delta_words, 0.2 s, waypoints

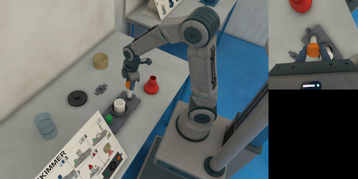R 25 841 730, -2 100 -1, 39 0 -92, 39. Base. Camera 1739, 4 77 64, 100 -6 0

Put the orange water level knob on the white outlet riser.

R left 1 down 2 cw 31 open 21 B500500500
